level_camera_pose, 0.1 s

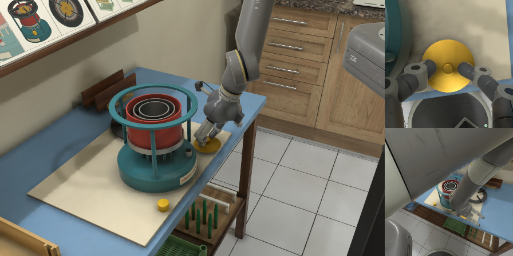R 48 668 954, -28 93 22, 63 0 78, 28, tips 0 -29 176, 30 124 157, 0 22 177, -30 121 160. Base. Camera 716, 0 56 83, 100 0 0
R512667488472593522563500578028t500500500i500500500m500500500r500500500 B500500500

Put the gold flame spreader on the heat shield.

R512668489472593522563500578024t500502500m500499500r500503497
